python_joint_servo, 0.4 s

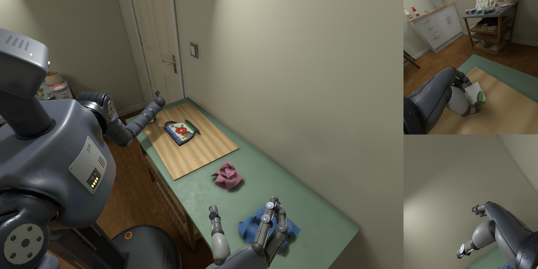R joints 17 28 14 126 -97 49 -136, 498 -191 1255, 23 97 -4, 89 -19 41, 96, tips 15 -12 123, 21 106 124, 4 106 125, -13 107 122, -28 104 102. L joints -8 27 59 83 -21 -106 123, 96 725 814, -2 34 -94, 100 5 0, 32, tips 16 -13 124, 15 -77 125, 6 -44 70, -10 -40 62, -21 -40 56. Torso joints 735. Camera 425 -370 1594, 2 76 -65, 100 -5 -3
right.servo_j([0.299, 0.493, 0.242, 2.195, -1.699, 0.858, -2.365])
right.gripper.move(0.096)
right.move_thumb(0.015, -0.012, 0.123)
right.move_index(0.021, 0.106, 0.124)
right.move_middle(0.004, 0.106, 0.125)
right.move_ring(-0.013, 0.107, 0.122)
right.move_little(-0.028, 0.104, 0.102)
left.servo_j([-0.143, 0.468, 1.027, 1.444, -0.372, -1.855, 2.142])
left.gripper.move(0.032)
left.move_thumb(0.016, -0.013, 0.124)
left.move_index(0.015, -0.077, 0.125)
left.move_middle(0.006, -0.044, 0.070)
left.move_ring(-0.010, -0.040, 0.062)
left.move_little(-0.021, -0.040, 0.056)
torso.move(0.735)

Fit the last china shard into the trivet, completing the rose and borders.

right.servo_j([0.298, 0.493, 0.243, 2.195, -1.697, 0.858, -2.366])
left.servo_j([-0.147, 0.475, 1.034, 1.481, -0.375, -1.893, 2.119])
left.gripper.move(0.017)
left.move_thumb(0.015, -0.019, 0.124)
left.move_index(0.015, -0.073, 0.124)
left.move_middle(0.006, -0.044, 0.069)
left.move_ring(-0.010, -0.041, 0.060)
left.move_little(-0.021, -0.040, 0.054)
